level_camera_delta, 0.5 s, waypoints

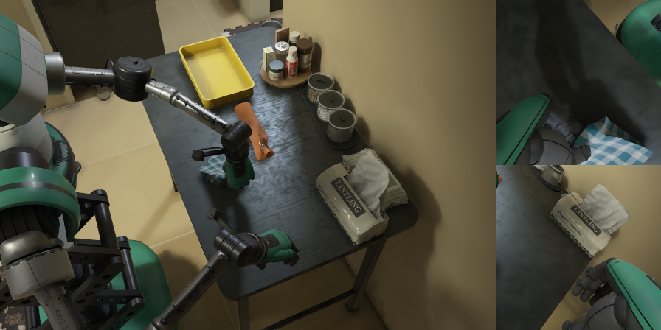R 32 1000 499, 1 100 -1, 80 0 59, 35, tips 15 22 124, 21 71 126, 4 71 125, -12 71 121, -28 74 109. L -80 1067 798, -25 74 62, -27 -67 69, 0, tips 15 -36 125, 22 -51 126, 5 -52 126, -13 -47 121, -27 -49 109. Base. Camera 1127, -2 79 61, 100 2 0

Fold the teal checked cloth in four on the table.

R500500500500500500499t500500500m500501501l501500500 L506522483504500501499t502483494i499509496m500504498r500500500l500500500 B500500500
